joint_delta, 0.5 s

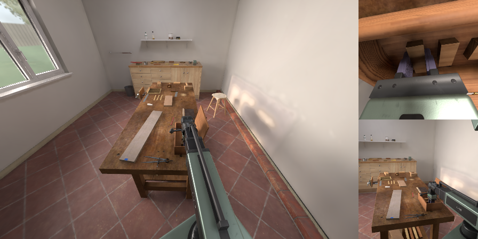R joints 22 60 60 0 -90 93, 534 -195 30, 0 0 -100, 90 -43 0, 29. Torso joints 603. Base. Camera 33 128 641, 72 -39 -57, -47 -88 0

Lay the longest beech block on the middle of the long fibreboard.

R500500500500500500491 T556
